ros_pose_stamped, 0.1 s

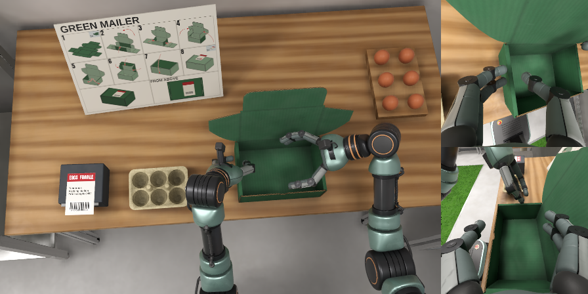R 594 -16 178, 0 85 -52, 100 -1 0, 100, tips 0 -59 145, 12 58 147, -12 58 147. L 617 114 127, 44 -38 -81, -22 -92 32, 24, tips 0 20 145, 12 -20 146, -12 -20 146. Base. Camera 310 192 1322, 29 -3 -96, -10 -99 0
right_pose: {position: {x: 0.5938, y: -0.0163, z: 0.1780}, orientation: {x: -0.620, y: -0.615, z: -0.345, w: 0.344}}
right_gripper: {position: 0.1000}
right_thumb: {thumb_x: 0.0000, thumb_y: -0.0593, thumb_z: 0.1453}
right_index: {index_x: 0.0115, index_y: 0.0579, index_z: 0.1467}
right_middle: {middle_x: -0.0115, middle_y: 0.0576, middle_z: 0.1467}
left_pose: {position: {x: 0.6174, y: 0.1143, z: 0.1267}, orientation: {x: 0.950, y: -0.067, z: 0.243, w: 0.184}}
left_gripper: {position: 0.0238}
left_thumb: {thumb_x: 0.0000, thumb_y: 0.0205, thumb_z: 0.1453}
left_index: {index_x: 0.0115, index_y: -0.0203, index_z: 0.1461}
left_middle: {middle_x: -0.0115, middle_y: -0.0205, middle_z: 0.1463}
base: {forward: 0.0000, left: 0.0000, turn_left: 0.000}

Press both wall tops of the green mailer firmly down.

right_pose: {position: {x: 0.5941, y: -0.0162, z: 0.1777}, orientation: {x: -0.620, y: -0.615, z: -0.345, w: 0.344}}
right_gripper: {position: 0.0996}
right_thumb: {thumb_x: 0.0000, thumb_y: -0.0586, thumb_z: 0.1455}
right_index: {index_x: 0.0115, index_y: 0.0580, index_z: 0.1466}
right_middle: {middle_x: -0.0115, middle_y: 0.0582, middle_z: 0.1464}
left_pose: {position: {x: 0.6168, y: 0.1131, z: 0.1289}, orientation: {x: 0.933, y: -0.186, z: 0.225, w: 0.210}}
left_gripper: {position: 0.0156}
left_thumb: {thumb_x: 0.0000, thumb_y: 0.0165, thumb_z: 0.1453}
left_index: {index_x: 0.0115, index_y: -0.0163, index_z: 0.1461}
left_middle: {middle_x: -0.0115, middle_y: -0.0164, middle_z: 0.1463}
